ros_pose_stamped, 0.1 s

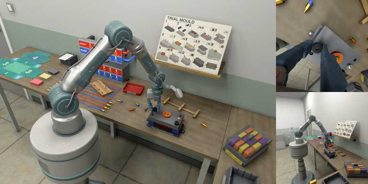R 537 -219 116, 4 -7 -100, 56 -82 9, 28. Camera -377 -811 1059, 62 51 -60, 65 -76 2
pose: {position: {x: 0.5368, y: -0.2185, z: 0.1163}, orientation: {x: 0.955, y: 0.295, z: 0.010, w: 0.042}}
gripper: {position: 0.0285}

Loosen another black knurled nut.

pose: {position: {x: 0.5415, y: -0.2130, z: 0.1169}, orientation: {x: 0.846, y: 0.531, z: 0.024, w: 0.036}}
gripper: {position: 0.0199}
